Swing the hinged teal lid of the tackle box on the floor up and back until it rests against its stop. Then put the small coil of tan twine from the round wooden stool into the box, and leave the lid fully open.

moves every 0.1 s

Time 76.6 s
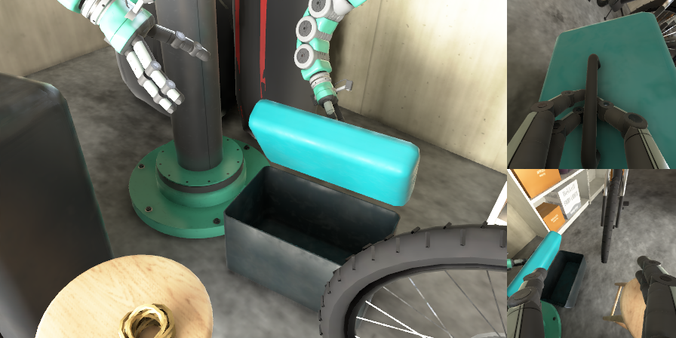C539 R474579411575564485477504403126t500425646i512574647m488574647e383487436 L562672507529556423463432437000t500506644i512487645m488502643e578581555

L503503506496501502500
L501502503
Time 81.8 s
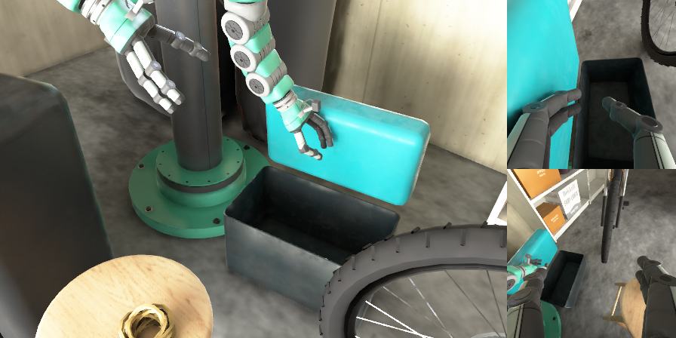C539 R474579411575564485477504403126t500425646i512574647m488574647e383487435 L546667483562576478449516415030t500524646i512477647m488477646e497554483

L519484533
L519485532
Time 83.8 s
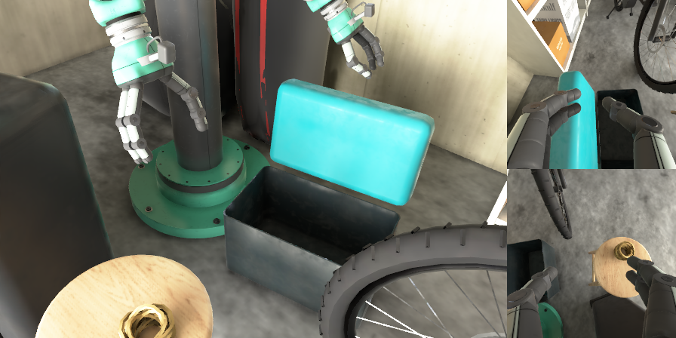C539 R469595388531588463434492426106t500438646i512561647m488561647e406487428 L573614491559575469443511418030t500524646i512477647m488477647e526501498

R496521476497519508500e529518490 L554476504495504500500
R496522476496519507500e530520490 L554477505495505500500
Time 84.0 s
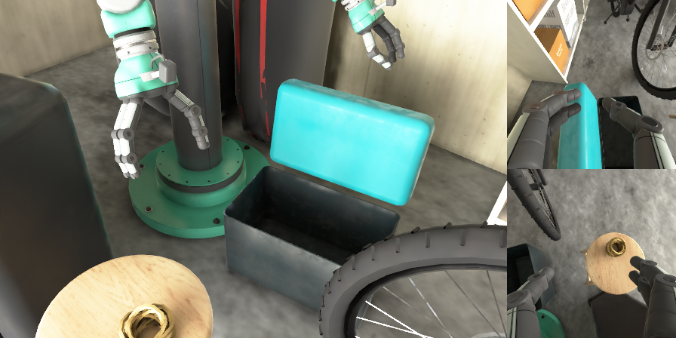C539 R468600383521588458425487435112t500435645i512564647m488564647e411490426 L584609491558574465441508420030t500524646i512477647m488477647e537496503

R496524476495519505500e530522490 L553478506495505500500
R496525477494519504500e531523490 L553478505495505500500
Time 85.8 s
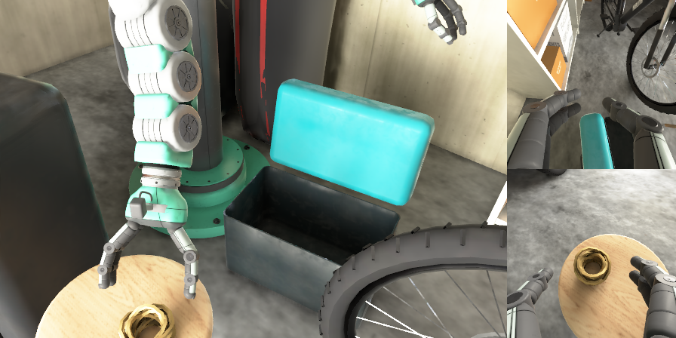C539 R461637353489573433401500516113t500435645i512564647m488564647e454525413 L615596494553571453434500425030t500524646i512477647m488477647e570484526

R500505498t500506501i500498500m500498500
R499511496t500508501i500496500m500496500e509509496
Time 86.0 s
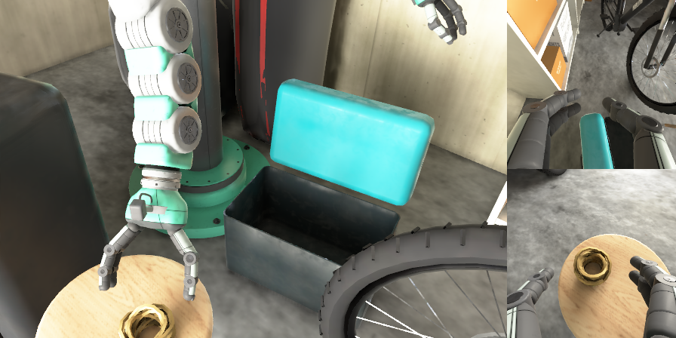C539 R461638352489573433401500516109t500438646i512563647m488563647e455526413 L615596494553571453434500425030t500524646i512477647m488477647e570484526

R499520493t500506500e516518495
R498527490t500502500i500496500m500496500e520526496
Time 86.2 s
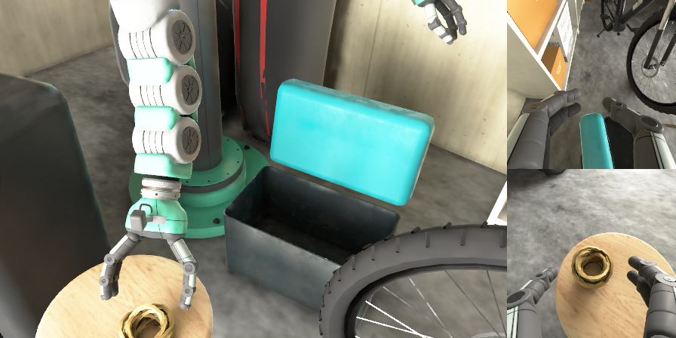C539 R460643351489574433401500516102t500442646i512561647m488561647e458529412 L615596494553571453434500425030t500524646i512477647m488477647e570483526

R498531488i500496500m500496500e521531498
R497529487t500501500i500496500m500496500e519531498
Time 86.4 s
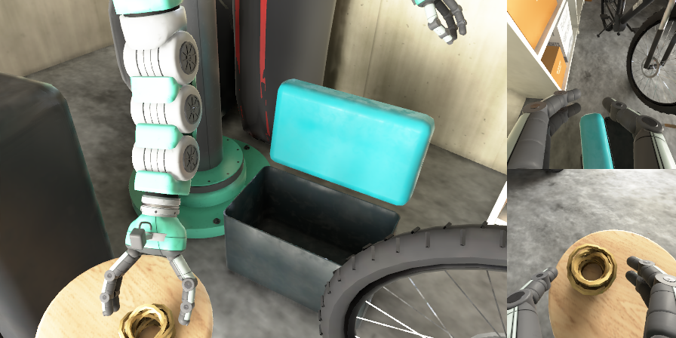C539 R460649348489574433401500516100t500441646i512558647m488558647e462535412 L615596494553571453434500425030t500524646i512477647m488477647e570484526

R499523491i500496500m500496500e515525498
R498515494t500502500i500496500m500496500
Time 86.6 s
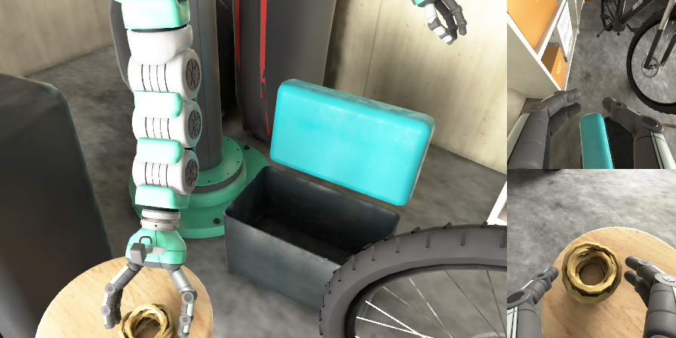C539 R459653346489574433401500516096t500443646i512556647m488556647e465541411 L615596494553571453434500425030t500524646i512477647m488477647e570484526

R500507498t500503500i500496500m500496500
Ri500496500m500496500
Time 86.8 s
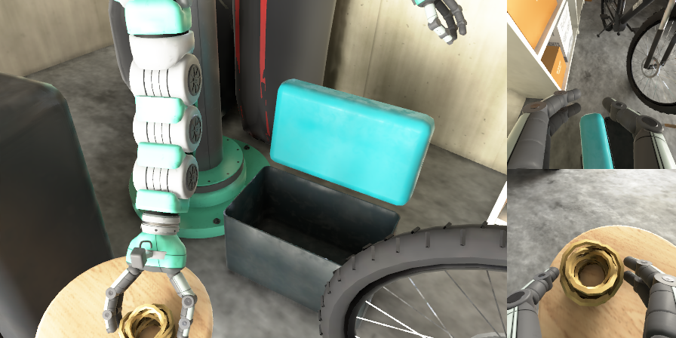C539 R459655346489574433401500516093t500444646i512554647m488554647e466543411 L615596494553571453434500425030t500524646i512477647m488477647e570484526

R500500500t500503500i500496500m500496500
Rt500503500i500495500m500495500
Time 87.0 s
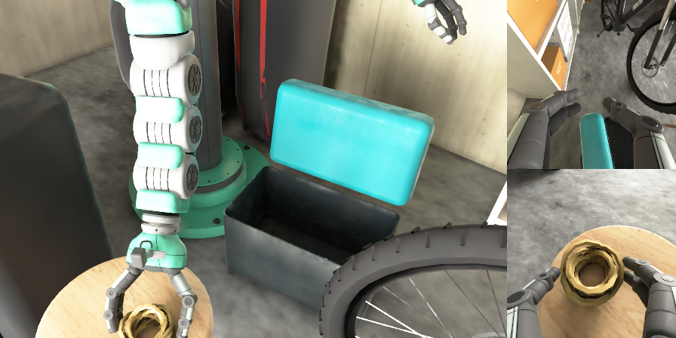C539 R459655346489574433401500516089t500446646i512551647m488551647e466543411 L615596494553571453434500425030t500524646i512477647m488477647e570484526

Rt500503500i500495500m500495500
Rt500503500i500495500m500495500
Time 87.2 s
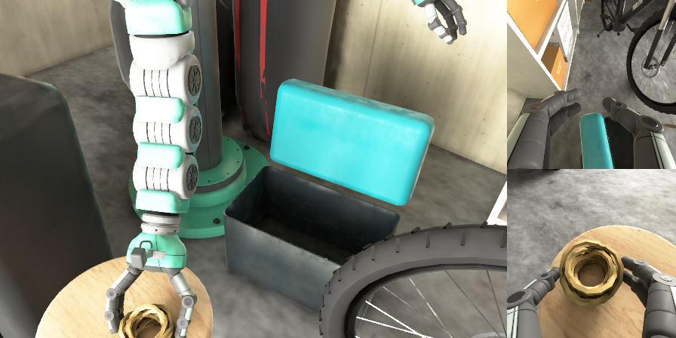C539 R459655346489573433401500516084t500447646i512548647m488549647e466543411 L615596494553571453434500425030t500524646i512477647m488477647e570484526

Rt500503500i500495500m500495500
Rt500504500i500495500m500495500
Rt500499500i500500499m500501500
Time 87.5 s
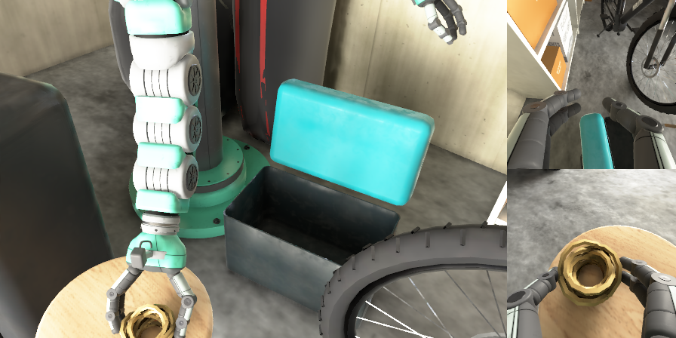C539 R459655346489573433401500516082t500448646i512546646m488547647e466543411 L615596494553571453434500425030t500524646i512477647m488477647e570484526

Rt500504500i500497500m500497500
Rt500510500i500494500m500493500
Rt500514500i500490500m500490500
hold
Rt500514499i500489499m500488499
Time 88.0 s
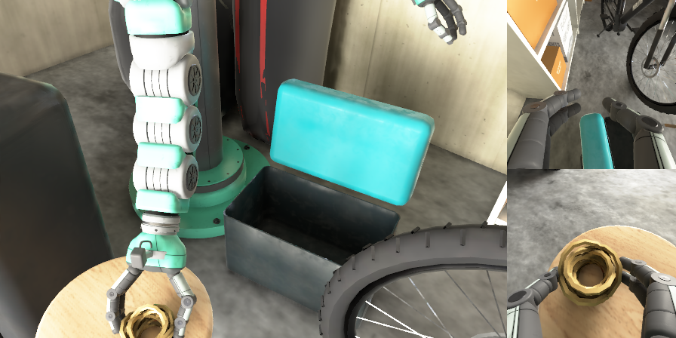C539 R459655346489573433401500516079t500450646i512545647m488546647e466543411 L615596494553571453434500425030t500524646i512477647m488477647e570484526

R500499500
R500495500
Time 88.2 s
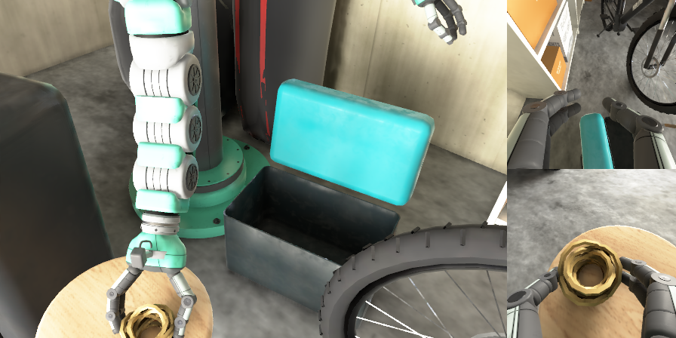C539 R459654346489574433401500516078t500450645i512545646m488545647e466543411 L615596494553571453434500425030t500524646i512477647m488477647e570484526

R500488500
R501478502
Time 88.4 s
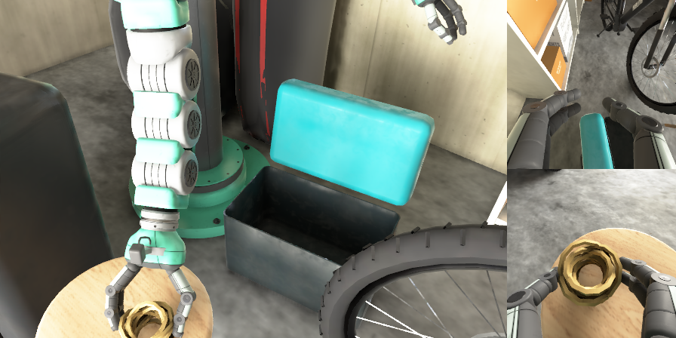C539 R459651346489573433401500516078t500450645i512545646m488545647e465541411 L615596494553571453434500425030t500524646i512477647m488477647e570484526

R503470505
R505468511
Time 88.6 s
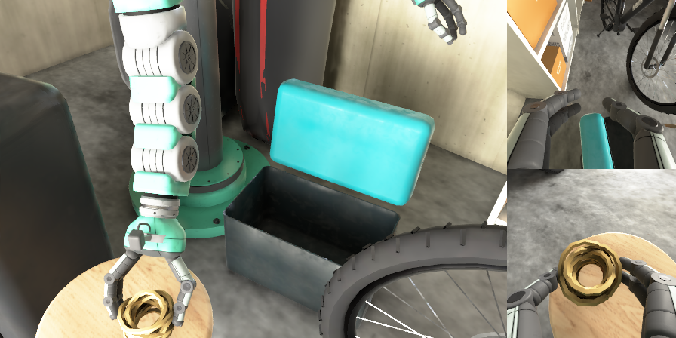C539 R460645348489573433401500516078t500450645i512545646m488545647e462535411 L615596494553571453434500425030t500524646i512477647m488477647e570483527

R507469513
R506478513
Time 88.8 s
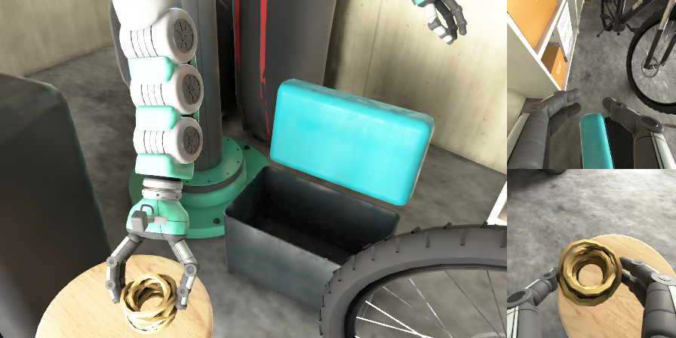C539 R461639351489573433401500516078t500450645i512545646m488545647e459528412 L615596494553571453434500425030t500524646i512477647m488477647e570483527

R505486508
R502495505
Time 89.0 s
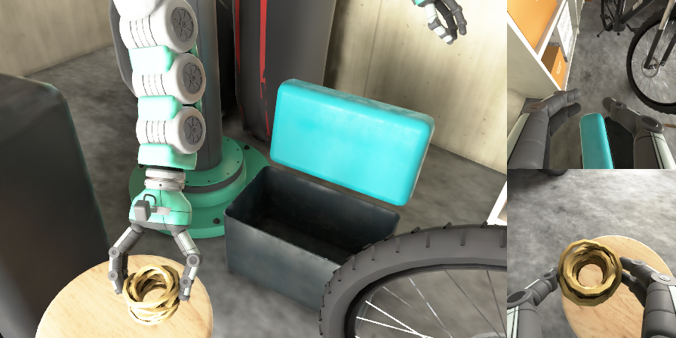C539 R462637352489573433401500516078t500450645i512545646m488545647e457525413 L615596494553571453434500425030t500524646i512477647m488477647e570483527

hold
hold
hold
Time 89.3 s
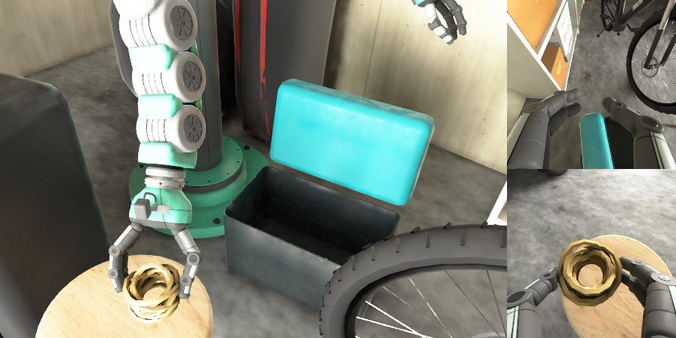C539 R462636352489573433401500516078t500450645i512545646m488545647e457525413 L615596494553571453434500425030t500524646i512477647m488477647e570483526

R504500507500498500500
R508500516501495501500
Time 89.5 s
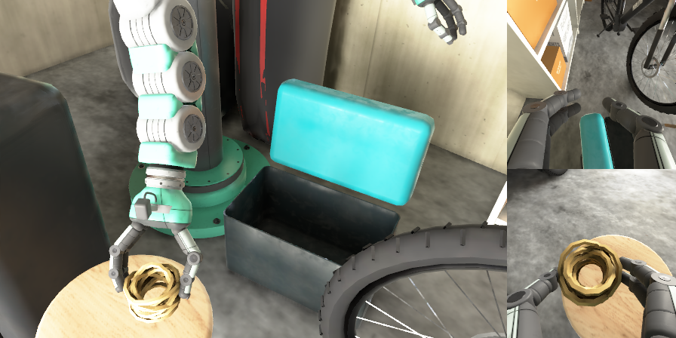C539 R463637353490574433401500515078t500450645i512545646m488545647e456525413 L615596494553571453434500425030t500524646i512477647m488477647e570484526

R515501530503490502500
R521501540504486503500
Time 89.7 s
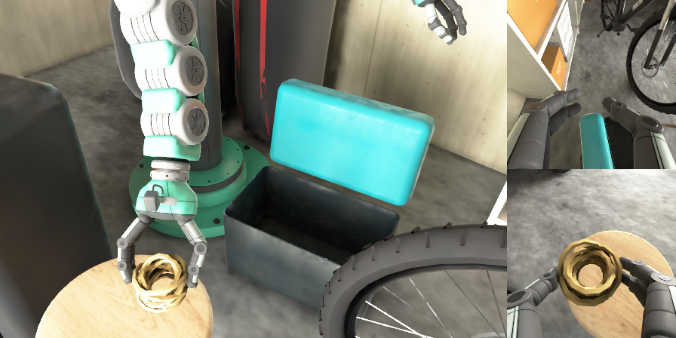C539 R466637359493574434400498509078t500450645i512545646m488545647e455524414 L615596494553571453434500425030t500524646i512477647m488477647e570484526

R525502548506484503500
R525502550506483504500
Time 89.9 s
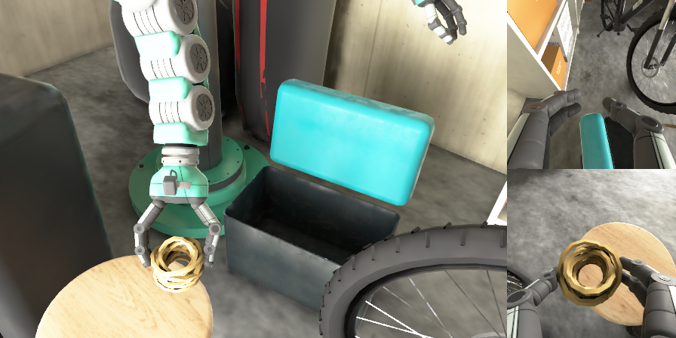C539 R471637368498577436400496498078t500450645i512545646m488545647e453523416 L615596494553571453434500425030t500524646i512477647m488477647e570483527

R526505552506482504500e506497505
R527506553506482503500
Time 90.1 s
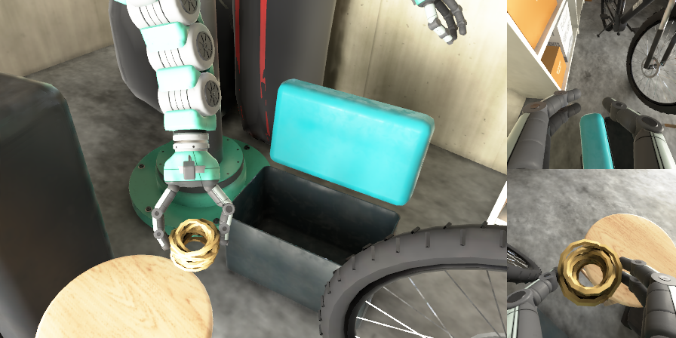C539 R477638379504579439401493485078t500450645i512545646m488545647e454523417 L615596494553571453434500425030t500524646i512477647m488477647e570483526

R526507552506482503500
R526510552507482504500
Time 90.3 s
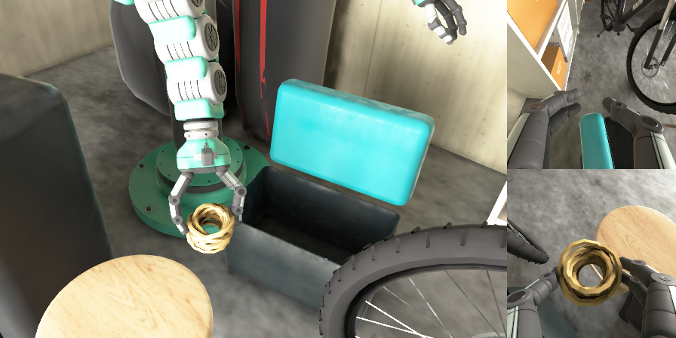C539 R482639390509581443404492472078t500450645i512545646m488545647e457523418 L615596494553571453434500425030t500524646i512477647m488477647e570484526

R526513551507483504500
R526514551507483504500
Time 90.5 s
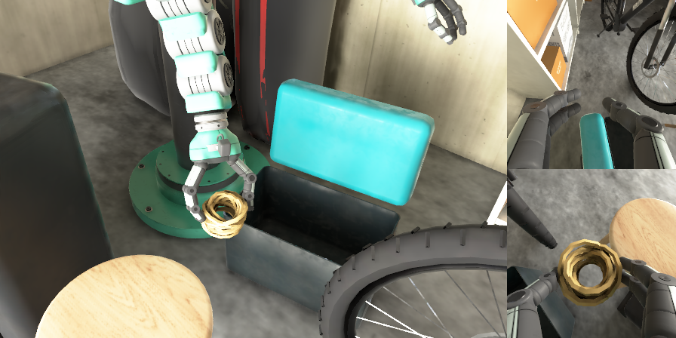C539 R488641400514584448409490460078t500450645i512545646m488545647e462524420 L615596494553571453434500425030t500524646i512477647m488477647e570484526

R526516551506483503500
R525519550506483503500e535512515
